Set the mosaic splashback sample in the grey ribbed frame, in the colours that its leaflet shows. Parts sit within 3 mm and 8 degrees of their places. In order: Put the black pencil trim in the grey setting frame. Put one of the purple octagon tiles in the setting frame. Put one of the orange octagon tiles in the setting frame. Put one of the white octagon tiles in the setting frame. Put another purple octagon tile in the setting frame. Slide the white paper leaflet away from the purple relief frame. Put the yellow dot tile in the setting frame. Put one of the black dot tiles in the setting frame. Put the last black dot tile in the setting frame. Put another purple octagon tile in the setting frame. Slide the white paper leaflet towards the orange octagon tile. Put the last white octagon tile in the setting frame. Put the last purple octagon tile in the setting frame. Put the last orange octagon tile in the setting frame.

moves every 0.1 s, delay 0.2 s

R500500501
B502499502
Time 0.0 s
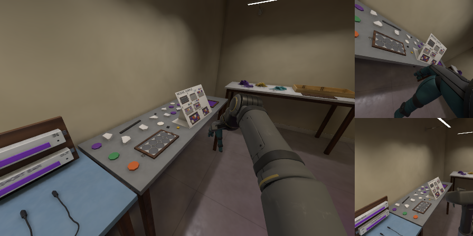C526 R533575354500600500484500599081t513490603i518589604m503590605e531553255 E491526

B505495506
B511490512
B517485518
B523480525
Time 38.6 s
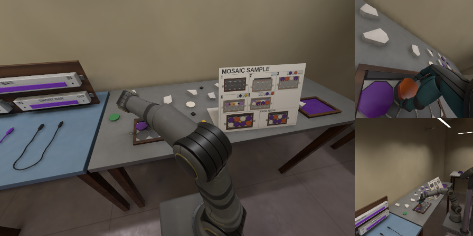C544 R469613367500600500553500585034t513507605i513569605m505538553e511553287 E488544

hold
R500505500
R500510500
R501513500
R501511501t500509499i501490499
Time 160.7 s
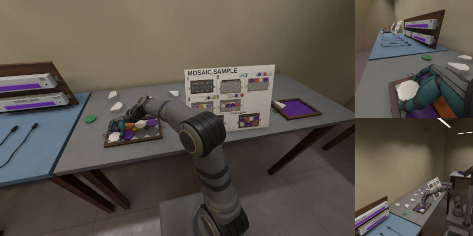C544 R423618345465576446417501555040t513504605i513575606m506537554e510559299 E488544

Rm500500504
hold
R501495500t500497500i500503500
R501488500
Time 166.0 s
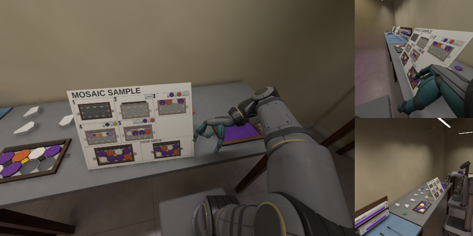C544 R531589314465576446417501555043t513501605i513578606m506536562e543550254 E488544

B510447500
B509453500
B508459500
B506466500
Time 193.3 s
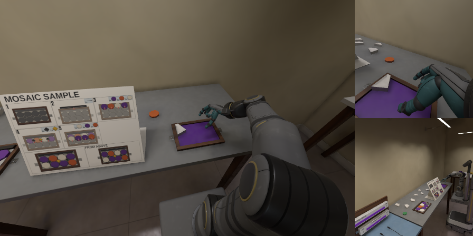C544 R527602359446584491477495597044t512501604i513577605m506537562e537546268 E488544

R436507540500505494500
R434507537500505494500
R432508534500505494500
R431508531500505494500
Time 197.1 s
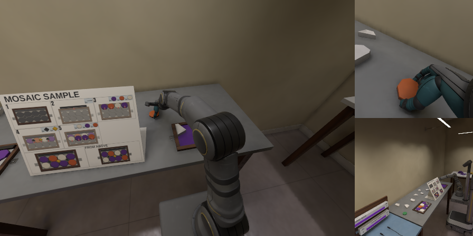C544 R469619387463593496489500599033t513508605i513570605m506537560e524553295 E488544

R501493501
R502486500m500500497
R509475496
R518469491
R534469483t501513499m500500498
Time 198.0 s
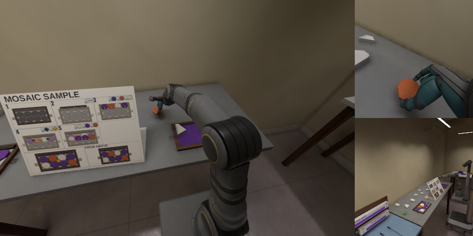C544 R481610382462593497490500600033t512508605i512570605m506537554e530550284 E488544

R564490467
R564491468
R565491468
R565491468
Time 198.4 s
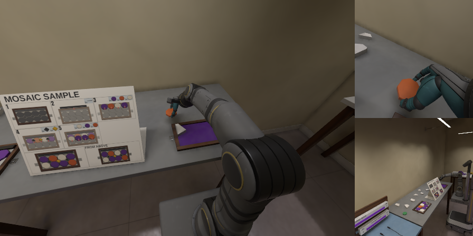C544 R499604372462593496489499599033t512508605i512570605m506538552e535546271 E488544

R564491467
R564491467
R564491468
R565491468
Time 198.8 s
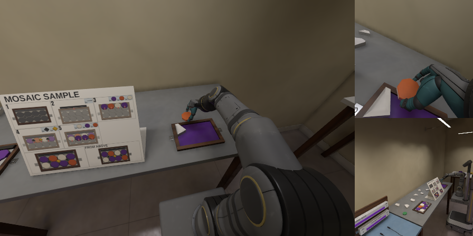C544 R519602362462593497489499599033t512508605i512570605m506538552e538547260 E488544

R564491468
R560492470
R554492473
R543494479
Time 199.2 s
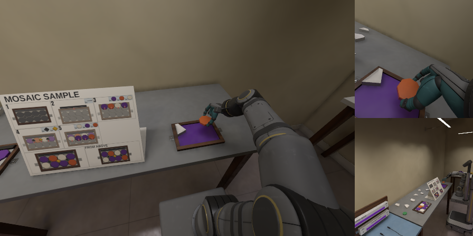C544 R539599352462593496489499599033t512508605i512570605m506538552e539548254 E488544

R532496485
R519498491
R510499496
hold
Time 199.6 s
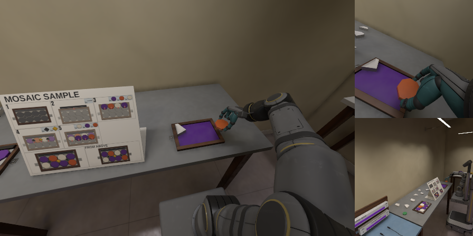C544 R552597346462593496489500599033t512508605i512570605m506538552e539549253 E488544

hold
hold
hold
hold
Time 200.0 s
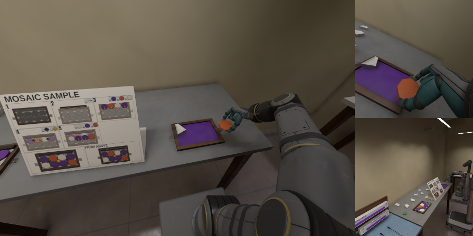C544 R554597345463593496489500599033t512508605i512570605m506538552e539548253 E488544

hold
hold
R499500501
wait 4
B499503500
B498509500
B496515500
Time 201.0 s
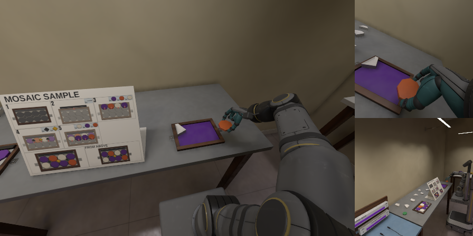C544 R554597345463593496489500599033t512508605i512570605m506538552e539548253 E488544

B494522500
B492528500
B490534501
B489540501
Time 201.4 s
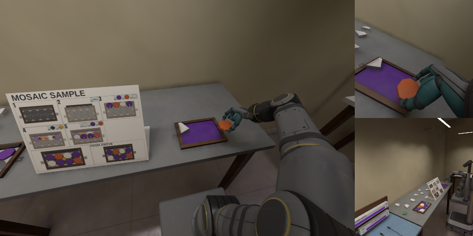C543 R547597348462593496489500599033t512508605i512570605m506538552e530548255 E488544

B487545500
B486550500
B485555501
B484559501
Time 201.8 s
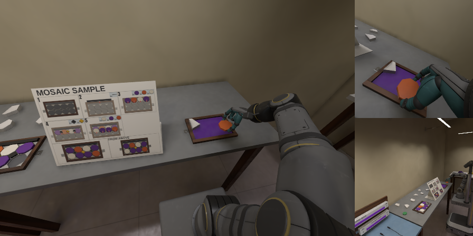C544 R549596342462593496489500599033t512508605i512570605m506538552e531548249 E488544

B482563501
B481566501
B481568501
B481570500
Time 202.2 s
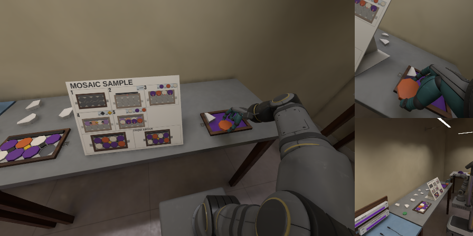C544 R543598340462593496490500600033t512508605i512570605m506538552e524550246 E488544

B480571500
B480572501
B480572501
B480572501
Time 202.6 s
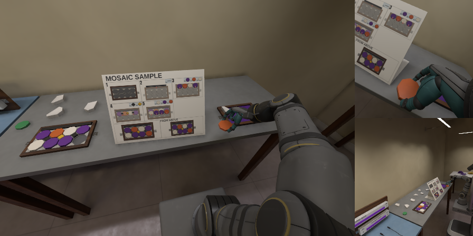C544 R544596338462593496490500599033t512508605i512570605m506538552e526548245 E488544

B480571501
B480570501
B481567500
B482564500
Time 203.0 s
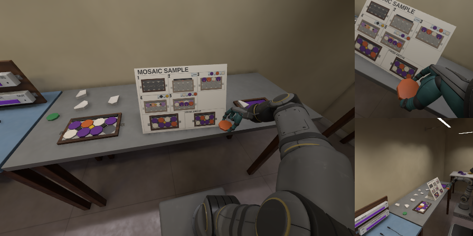C544 R546598341463593496489500599033t512508605i512570605m506538552e528550247 E488544

B483561501
B484557501
B485553500
B487548500
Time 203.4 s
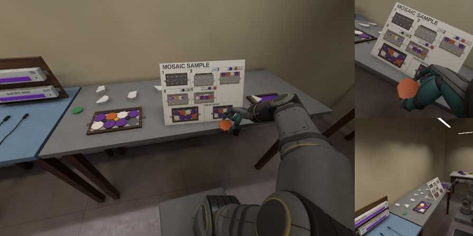C543 R547594338463593496489500599033t512508605i512570605m506538552e530546244 E488544

B488543501
R501500502 B489538501
B491532500
B493525500
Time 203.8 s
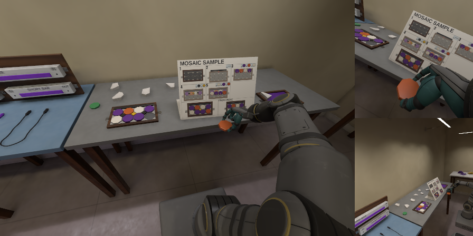C544 R547600343463593496491500600033t512508605i512570605m506538552e530551250 E488544

B495519500
B497513500
B498506500
hold
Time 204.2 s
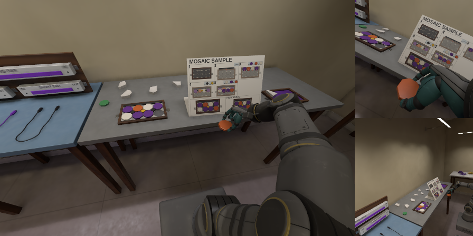C544 R552602346463593496489500599033t512508605i512570605m506538552e537554254 E488544

hold
hold
hold
R493501505500502500500
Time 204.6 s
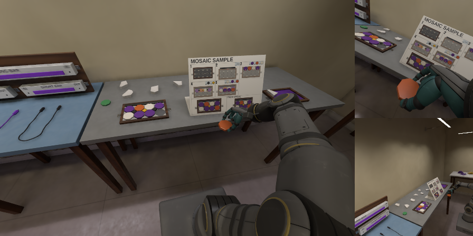C544 R554600343463593496489500599033t512508605i512570605m506538552e539552251 E488544

R485502511500504500500
R471504519500508500500
R460506527500511500500
R450508533500513500500
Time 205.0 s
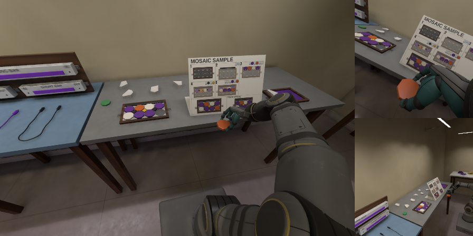C544 R550601345462593497492500600033t512508605i512570605m506538552e539552250 E488544

R444509536500515500500
R441509537501516500500
R440509538501516500500
R439509538501516500500
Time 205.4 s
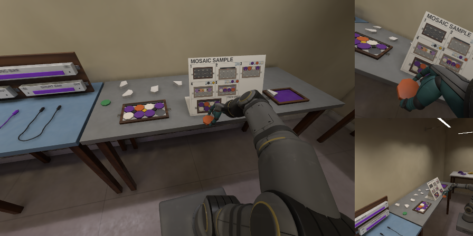C544 R534603356463593502507501600033t512508605i512570605m506538552e537551252 E488544

R439509538501516501500
R439509537501516501500
R438509536501516501500
R437509536501516501500
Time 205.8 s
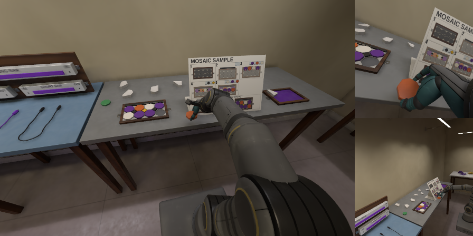C544 R515606367464593508525501597033t512508605i512570605m506538552e533550260 E488544

R437509536501516501500
R437509534502516501500
R440509532502515501500
R447510527502514501500
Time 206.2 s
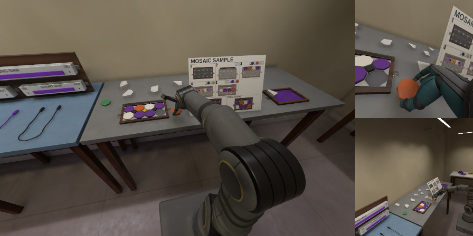C544 R496610378466593513540502591033t512508605i512570605m506538552e532550275 E488544

R456510521502512500500
R469510514502509500500
R479509509501506500500
R489507505
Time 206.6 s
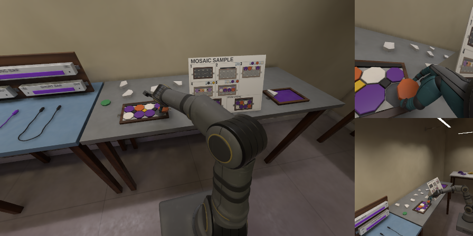C544 R480606390469593520554500584033t512508605i512570605m506538552e527547294 E488544

R495505503
R498503501
hold
hold
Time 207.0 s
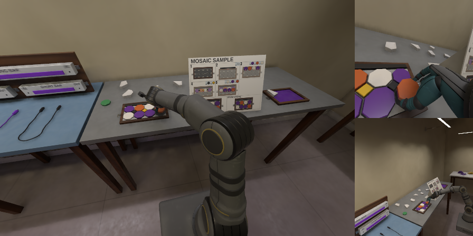C544 R478615386469593520555500584033t512508605i512570605m506538552e528555293 E488544

hold
hold
hold
R501499500
R501499499500501500500
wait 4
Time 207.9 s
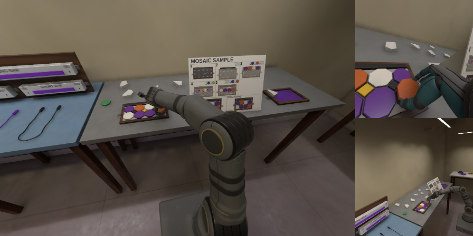C544 R478615386469593521555500583033t512508605i512570605m506538552e528555293 E488544

R502503500
R503507500
R503510500
R502511500
R501509500
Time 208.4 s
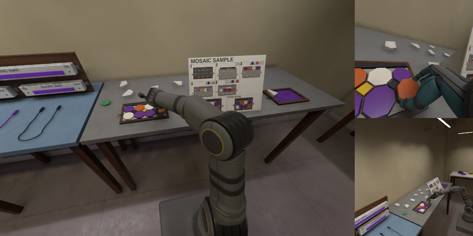C544 R478617386469593521555500583033t512508605i512570605m506538552e528555293 E488544

R501507500t501510499i501490499
Rt500503500i500497500
Rt500499500i500501500
Rt500499500i500501500
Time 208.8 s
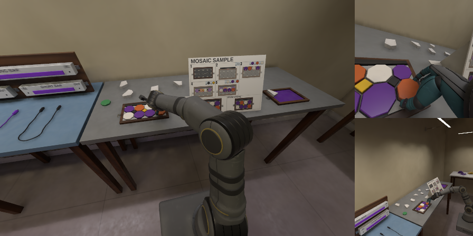C544 R478619385469593521555500583034t513508604i512570605m506538552e528556293 E488544

Rt500498500i500502500
Rt500498500i500502500
Rt500497500i500503500
Rt500497500i500503500
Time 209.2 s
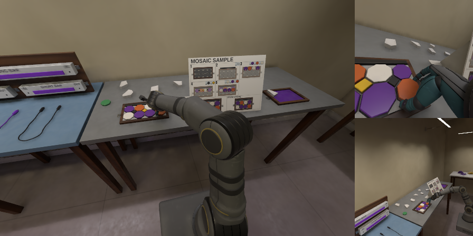C544 R478619385469593521555500583037t513505604i512572605m506538552e528556293 E488544

R500500500
Rt499497500
R500499500t499500500
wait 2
R501499500
R501498500
R501490500
R501479501m500499504
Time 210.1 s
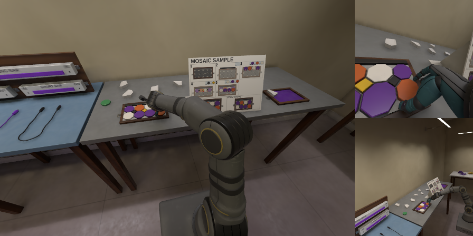C544 R478619385469593521556500583040t512504605i512575605m506538552e528555293 E488544

R501461501m500498506
R501448500t501500500m500499507
R500443500m500500506
R500447500
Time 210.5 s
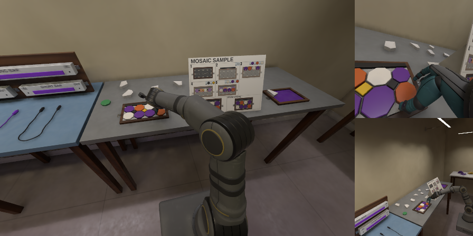C544 R478612386469593521556500583040t512503605i512575605m506536557e528555291 E488544

R500458500m500500503
R500470500
R500481500
R501489500
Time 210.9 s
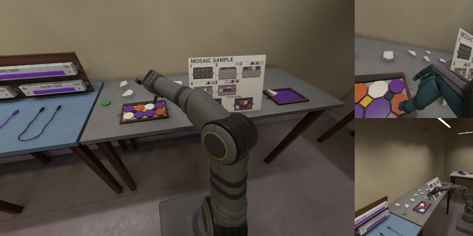C544 R478596385469593521556500583040t513503605i512575605m506537562e528554290 E488544

hold
hold
hold
hold
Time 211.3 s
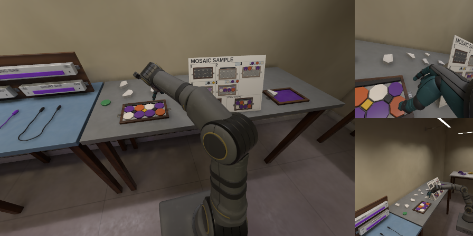C544 R478593385469593521555500583040t513503605i512575605m506537562e528554290 E488544

hold
hold
hold
hold
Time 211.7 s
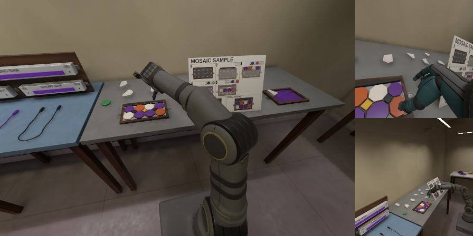C544 R478592385469593521555500583040t513503605i512575605m506537562e528554290 E488544

hold
hold
hold
hold
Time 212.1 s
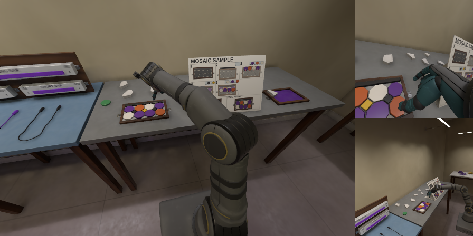C544 R478592385469593521555500583040t513503605i512575605m506537562e528554290 E488544

done
